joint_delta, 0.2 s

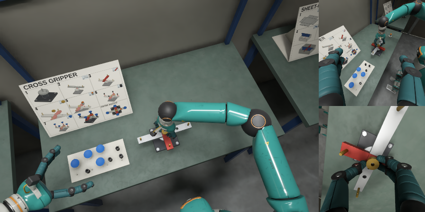R joints 108 32 -90 77 -76 78 -142, 504 -1 100, 1 1 -100, 89 46 1, 23, tips 0 -21 145, 12 19 147, -12 20 147. L joints 36 73 35 105 -62 95 -108, 388 339 403, 45 -75 -48, -86 -51 -2, 126, tips 0 75 145, 12 -74 147, -12 -74 147. Torso joints 476. Base. Camera 198 133 1108, 39 -13 -91, -30 -95 1

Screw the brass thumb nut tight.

R509497480497514487646485t500507497i500494497m500495498 L498498498500498500499500 T501 B500500500
